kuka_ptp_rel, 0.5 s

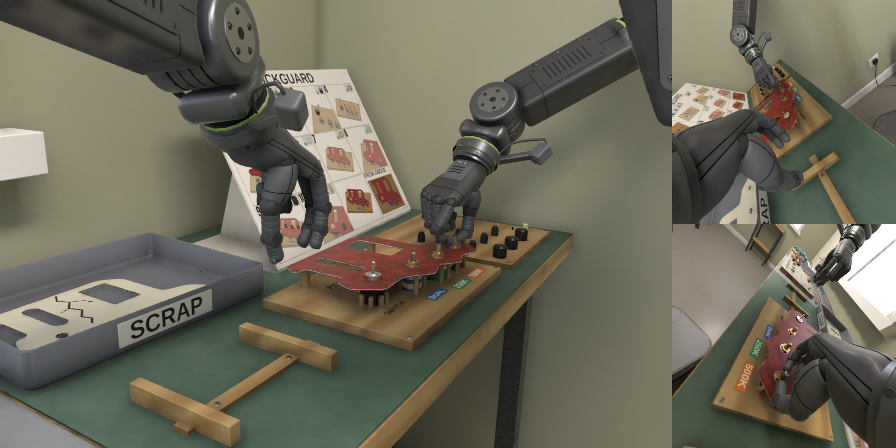R joints 83 44 -116 91 131 -40 -79, 465 -125 29, -1 6 -100, -12 99 6, 5, tips 14 26 90, 15 52 90, 6 36 58, -8 34 52, -18 33 47. L joints 82 73 -104 129 83 -38 -14, 384 177 108, 0 0 -100, -38 92 0, 40, tips 13 -13 104, 20 -66 105, 6 -65 105, -8 -34 56, -18 -33 50. Torso joints 797. Base. Camera -68 461 273, 78 -57 -26, -59 -81 1

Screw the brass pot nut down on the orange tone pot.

R: PTP_REL {A1 -0.61, A2 -13.53, A3 0.36, A4 -16.61, A5 -1.79, A6 -27.62, A7 -29.39}
R: GRIP(3.1)
R: SET_thumb({thumb_x 1.0, thumb_y 2.8, thumb_z -0.4})
R: SET_index({index_x -0.3, index_y -0.4, index_z 0.6})
R: SET_middle({middle_x -0.6, middle_y 0.0, middle_z 3.8})
R: SET_ring({ring_x -1.0, ring_y 0.0, ring_z 2.9})
R: SET_little({little_x -0.2, little_y 0.0, little_z 3.0})
L: PTP_REL {A1 0.01, A2 0.04, A3 -0.01, A4 0.25, A5 -0.36, A6 -0.03, A7 0.38}
L: GRIP(39.4)
